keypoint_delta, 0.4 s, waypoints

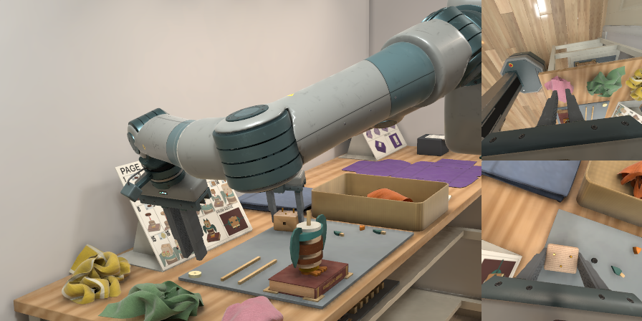R 124 638 2191, 12 94 32, 94 0 -35, 72. L -100 450 1349, 21 92 33, -85 0 53, 20. Base. Camera 680, -1 20 98, 100 3 0

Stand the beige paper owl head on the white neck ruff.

R499496501510500495491499502 L500500500 B500500500
